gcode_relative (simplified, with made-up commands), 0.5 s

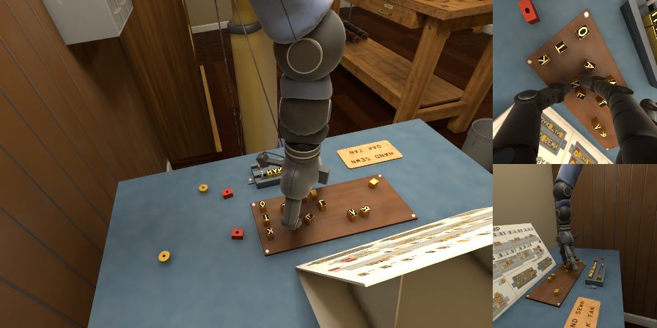R 280 -829 45, 0 0 -100, 7 100 0, 64, tips 0 -16 176, 15 16 179, -15 125 156. Base. Camera 353 -1179 528, -34 65 -68, 92 38 -10

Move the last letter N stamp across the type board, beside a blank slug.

G91 G1 X-9.0 Y39.3 Z44.9 A-0.1 B0.0 C2.5 S49.7
